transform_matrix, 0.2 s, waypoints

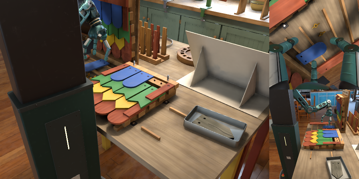R 265 -372 106, -2 21 -98, 83 55 10, 101, tips 0 -59 153, 51 30 153, -50 29 152. Base. Camera -787 204 633, 66 -53 -53, -62 -79 1
matrix: -0.557 0.830 -0.024 0.265 0.810 0.549 0.208 -0.372 0.186 0.096 -0.978 0.106; gripper: 0.101; thumb: 0.000 -0.059 0.153; index: 0.051 0.030 0.153; middle: -0.050 0.029 0.152
base: 0.000 0.000 0.000

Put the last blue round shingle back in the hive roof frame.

matrix: -0.543 0.839 -0.016 0.327 0.823 0.536 0.189 -0.366 0.168 0.089 -0.982 0.066; index: 0.051 0.029 0.153
